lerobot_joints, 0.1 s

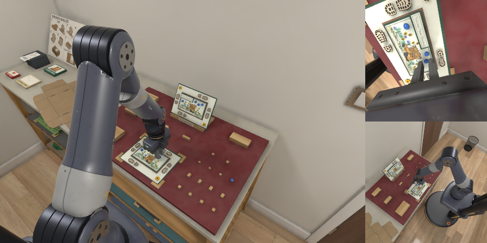R joints -18 47 100 0 33 -72, 444 123 51, 0 0 -100, 100 0 0, 15. Torso joints 545. Base. Camera 61 -285 764, 58 43 -69, 59 -81 -1
{"j1.pos": -17.8, "j2.pos": 46.6, "j3.pos": 100.4, "j4.pos": 0.0, "j5.pos": 32.8, "j6.pos": -72.1, "grip.pos": 13, "t1.pos": 545.5, "forward.pos": 0.0, "left.pos": 0.0, "turn_left.pos": 0.0}

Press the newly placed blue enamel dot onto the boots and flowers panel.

{"j1.pos": -18.2, "j2.pos": 45.9, "j3.pos": 101.6, "j4.pos": 0.0, "j5.pos": 32.4, "j6.pos": -71.7, "grip.pos": 13, "t1.pos": 545.4, "forward.pos": 0.0, "left.pos": 0.2, "turn_left.pos": 0.0}
